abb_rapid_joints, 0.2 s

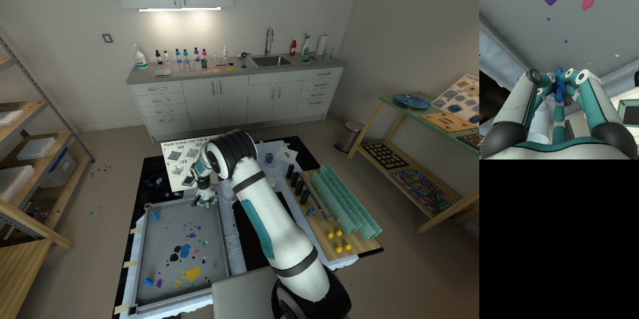R joints -22 52 92 0 36 22, 593 212 61, 0 0 -100, 100 0 0, 18, tips 0 -17 147, 16 -5 147, 10 14 147, -10 14 147, -16 -5 147. Torso joints 724. Base. Camera 23 170 914, 70 -16 -70, -23 -97 0
MoveAbsJ [-21.7,52.0,91.8,-0.1,36.2,21.6], vmax, fine, tool0;
g_MoveTo 17.9;
Set_thumb [0.0,-16.6,146.8];
Set_index [16.5,-5.3,146.6];
Set_middle [10.2,14.0,146.9];
Set_ring [-9.5,14.0,146.7];
Set_little [-15.7,-4.9,146.8];
Set_torso [724.4];
Set_base [0.0,0.0,0.0];

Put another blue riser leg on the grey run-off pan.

MoveAbsJ [-21.9,52.3,91.9,-0.1,35.8,21.8], vmax, fine, tool0;
g_MoveTo 3.5;
Set_thumb [1.0,-0.6,137.8];
Set_index [-5.5,0.1,132.6];
Set_middle [-2.0,-5.9,132.9];
Set_ring [4.2,-3.2,133.7];
Set_little [6.6,1.8,132.3];
